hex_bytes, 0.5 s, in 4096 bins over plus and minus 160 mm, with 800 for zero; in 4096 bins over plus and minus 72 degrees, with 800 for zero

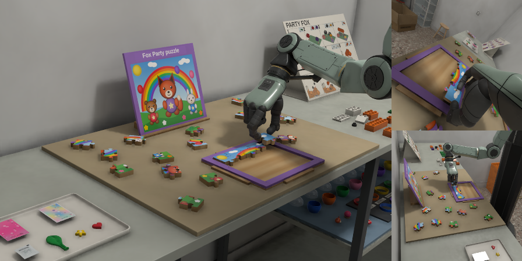R 214 544 1447, -2 100 -1, -69 -2 -72, 20, tips 23 28 129, 23 82 131, 8 53 76, -13 51 68. Base. Camera 585, 2 35 94, 100 -6 0

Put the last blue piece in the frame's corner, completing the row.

80B7FE81A7FB84D802F3A800800800800800800800800800800800800800800800
